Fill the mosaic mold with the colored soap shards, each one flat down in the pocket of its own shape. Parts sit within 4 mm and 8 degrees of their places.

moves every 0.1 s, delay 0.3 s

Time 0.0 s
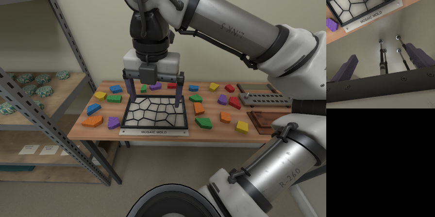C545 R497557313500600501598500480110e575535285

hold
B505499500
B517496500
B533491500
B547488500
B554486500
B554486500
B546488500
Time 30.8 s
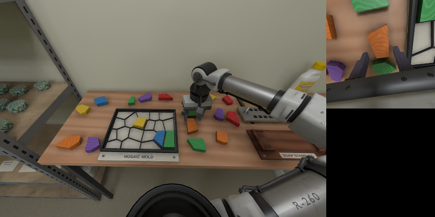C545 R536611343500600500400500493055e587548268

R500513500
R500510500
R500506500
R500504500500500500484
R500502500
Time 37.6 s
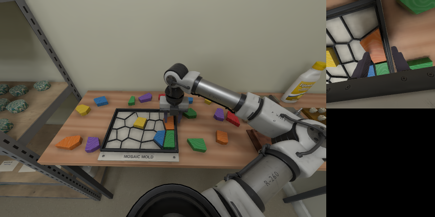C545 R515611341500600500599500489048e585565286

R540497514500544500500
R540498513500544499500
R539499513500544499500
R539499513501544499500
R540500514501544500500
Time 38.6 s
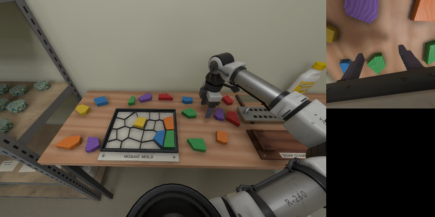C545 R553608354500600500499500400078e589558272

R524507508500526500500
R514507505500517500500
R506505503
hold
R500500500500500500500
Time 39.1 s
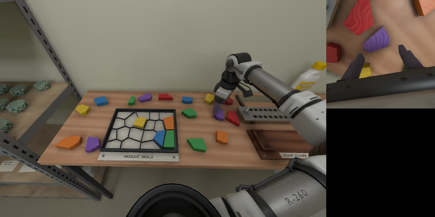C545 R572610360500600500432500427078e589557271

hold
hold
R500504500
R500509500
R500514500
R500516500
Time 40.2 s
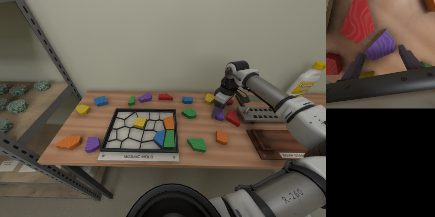C545 R573618360500600500427500432078e590560272

R500500500500500500484
hold
hold
hold
hold
hold
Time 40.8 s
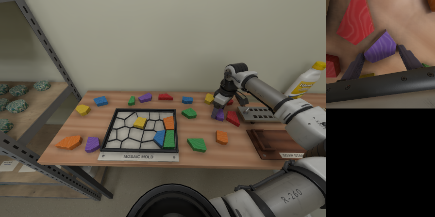C545 R573620360500600500427499432074e590561272

hold
R500494500
R499487499
R492478498500498500500
R482472496500497500500
R468475492500495500500
R457482489500493500500e498492501
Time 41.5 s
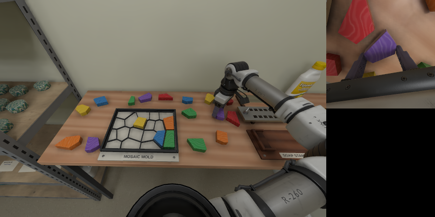C545 R573618360500600500427500432066e590560272

R450490487500492500500
R448493487500492500500
R448495487499492500500
R448496487499491501500
R448498487499491501500
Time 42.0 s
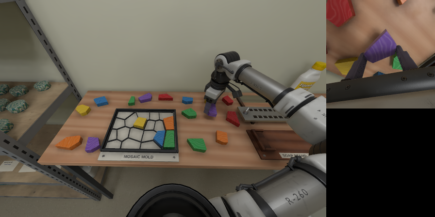C545 R557607356500600500434500425066e588555272

R449499486500491501500
R449499487500492500500
R449500487500492500500
R448502487499492500500
R449504487499492501500
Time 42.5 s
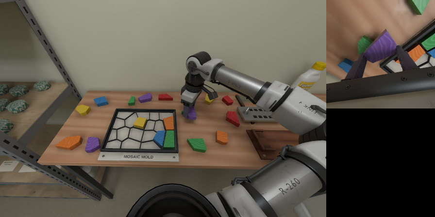C545 R530606350500600500446500416066e585552279

R453506488500492501500
R458507489500493501500
R470508492500495500500
R483508495500497500500
R493506499
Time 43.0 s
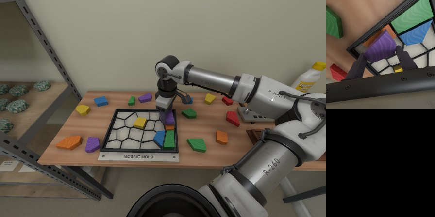C545 R507607344500600500457500410066e578549291

R498504500
hold
hold
hold
R500503500
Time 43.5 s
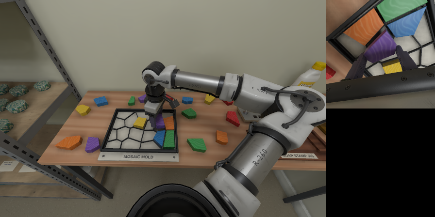C545 R496610342500600500463500407066e574550297

R501507500500500501500
R501510500
R501511500
R500510499501499500500
R500509499
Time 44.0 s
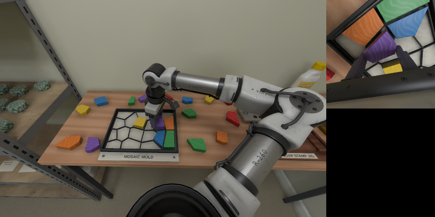C545 R496612342499600500463500407066e574551297

R500507500
R500506501
R500504500
R500503500
hold
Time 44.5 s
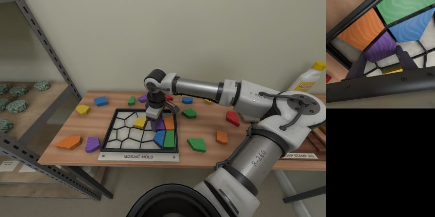C545 R496617342499600501464500407066e575553297

hold
R500501500500500500510
R500501500500500500505
hold
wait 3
R500497500
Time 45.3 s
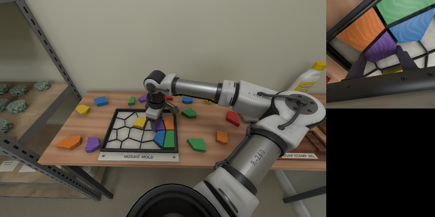C545 R496618342500600500464500407066e575553298

R500491500
R498484507501503501500
R493479519501506501500
R488481533502510502519
R483486544502513502500
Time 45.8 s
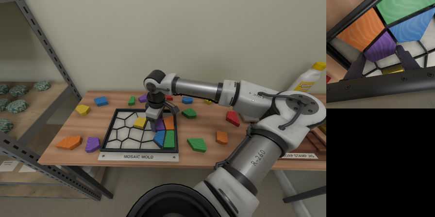C545 R496617342499600501464500407071e575553297

R482492550503515503500
R481496552503515503500
R481498552503515503500
R481500552503516503500
R482502550503515503500
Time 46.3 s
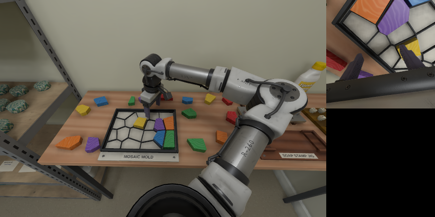C545 R490609358496600504448501415089e566550305

R483504547503514504500
R486506537502511503500
R492507525502508502500
R496506513
R499503505
